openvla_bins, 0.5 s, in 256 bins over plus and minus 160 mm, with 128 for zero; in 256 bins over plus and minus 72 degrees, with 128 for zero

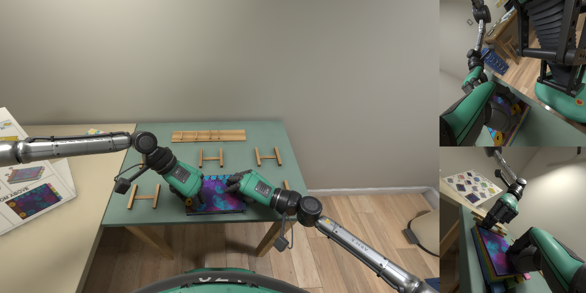R 32 135 576, -55 21 81, -65 -71 -26, 0, tips 14 49 121, 23 53 126, 3 53 126, -13 47 122, -27 49 109. L -88 157 543, 0 63 77, -91 -33 27, 16, tips 16 -32 124, 23 -64 125, 7 -62 125, -10 -42 57, -22 -41 51. Base. Head 0 48. Camera 565, 0 -64 -77

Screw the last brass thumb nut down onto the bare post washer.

128 128 128 128 128 128 0 128 128 128 128 128 128 128 128 128 128 128 128 128 128 128 128 129 127 128 195 208 4 128 128 128 128 128 128 128 128 128 128 127 127 128 127 127 128 128 128 128 128
